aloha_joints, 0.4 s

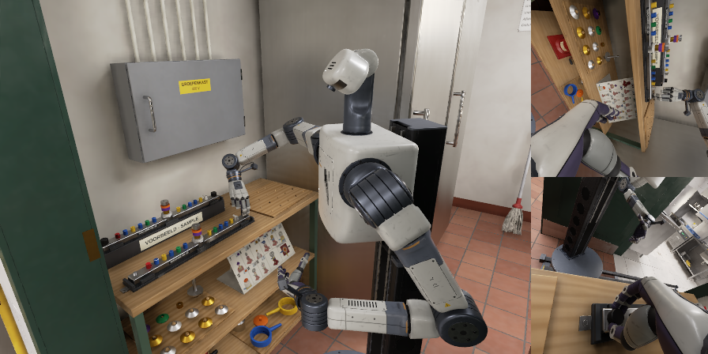R joints 78 84 -101 90 -54 77 69, 376 -449 52, 0 0 -100, -27 96 0, 19, tips 15 29 124, 24 63 125, 7 63 125, -10 43 56, -22 42 51. L joints -36 8 -15 123 77 -64 46, 215 -46 53, -29 -92 26, -64 38 66, 96, tips 15 12 123, 21 -106 124, 4 -106 125, -13 -107 122, -28 -104 102. Torso joints 687. Base. Camera 330 808 662, -4 -94 -34, -100 6 -4
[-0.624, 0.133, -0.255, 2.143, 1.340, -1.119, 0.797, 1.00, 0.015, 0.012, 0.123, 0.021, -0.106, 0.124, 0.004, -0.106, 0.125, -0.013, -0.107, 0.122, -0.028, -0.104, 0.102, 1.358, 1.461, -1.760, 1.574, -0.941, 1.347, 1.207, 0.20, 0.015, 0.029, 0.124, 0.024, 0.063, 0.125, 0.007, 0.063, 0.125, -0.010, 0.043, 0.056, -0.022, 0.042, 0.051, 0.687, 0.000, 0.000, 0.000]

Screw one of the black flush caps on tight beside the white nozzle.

[-0.621, 0.133, -0.255, 2.142, 1.339, -1.120, 0.800, 1.00, 0.015, 0.012, 0.123, 0.021, -0.106, 0.124, 0.004, -0.106, 0.125, -0.013, -0.107, 0.122, -0.028, -0.104, 0.102, 1.298, 1.635, -1.746, 1.737, -0.908, 0.952, 1.642, 0.04, 0.016, 0.044, 0.119, 0.023, 0.058, 0.124, 0.006, 0.052, 0.120, -0.010, 0.043, 0.056, -0.022, 0.042, 0.051, 0.687, 0.000, 0.000, 0.000]
